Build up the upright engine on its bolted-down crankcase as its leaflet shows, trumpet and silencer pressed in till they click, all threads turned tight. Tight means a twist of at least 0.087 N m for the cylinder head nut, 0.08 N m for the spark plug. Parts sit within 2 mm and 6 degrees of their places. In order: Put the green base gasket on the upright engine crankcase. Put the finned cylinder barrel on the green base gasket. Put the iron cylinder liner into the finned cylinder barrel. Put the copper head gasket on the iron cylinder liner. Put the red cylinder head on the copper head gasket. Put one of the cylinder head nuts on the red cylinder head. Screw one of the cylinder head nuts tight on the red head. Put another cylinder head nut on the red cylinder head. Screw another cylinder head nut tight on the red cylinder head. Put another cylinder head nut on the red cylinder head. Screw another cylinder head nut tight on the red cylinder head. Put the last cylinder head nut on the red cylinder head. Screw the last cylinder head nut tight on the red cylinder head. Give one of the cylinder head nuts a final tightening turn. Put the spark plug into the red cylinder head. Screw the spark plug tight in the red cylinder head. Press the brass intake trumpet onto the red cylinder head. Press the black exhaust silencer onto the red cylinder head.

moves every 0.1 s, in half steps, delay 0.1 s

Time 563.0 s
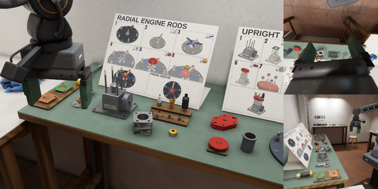C529 R463570361500600500400500509094e398507308

hold
B501500497
B504500488
B509500476
B514500463
R502500501 B518499453
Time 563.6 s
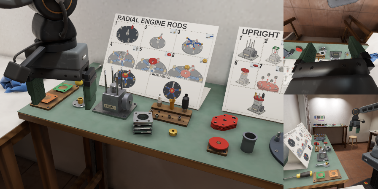C529 R467570360500600500401500515094e398507312

B522499443
B524499437
B527498431
B529498425
B530498422
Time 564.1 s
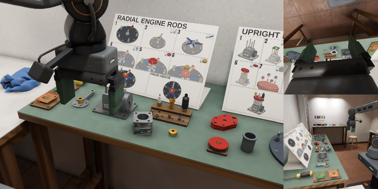C529 R480569358500600500407500536094e402507324

B530498421
R499500497 B530498421
B529498425
B527498430
B525498436
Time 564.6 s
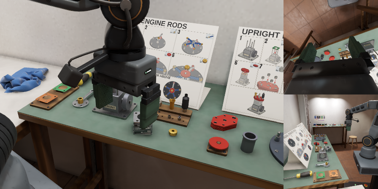C529 R497570351500600500421500561094e412507340

B522498444
B518499454
B514499465
B510499476
B505499487
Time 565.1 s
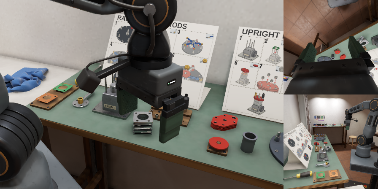C529 R506570344500600500434499575094e423507350

R499500502
hold
hold
hold
R490504513499494502478 B500500500
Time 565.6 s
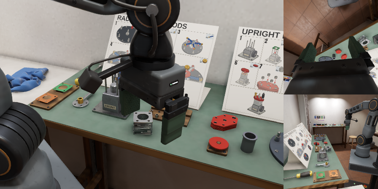C529 R507570344500600500434500575094e423507351

R478508531495486504500
R460516560492474507500
R445522582488464509500
R438526596487458511500
R434528603484454512500
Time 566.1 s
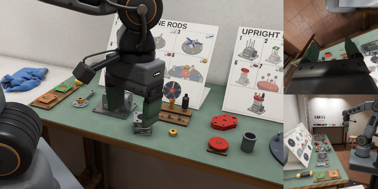C529 R497573358495600492419501559072e418508346

R432528606483452511500
R430528605482452508500
R433528604482454508500
R434528605483454506500
R434528605482454504500
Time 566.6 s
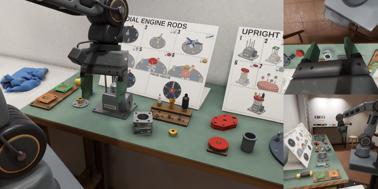C529 R479581386495596472402501519072e427507337

R434526605483454502500
R433526607481454501500
R434528610480454498500
R437528609481454496500
R437528609481452496500
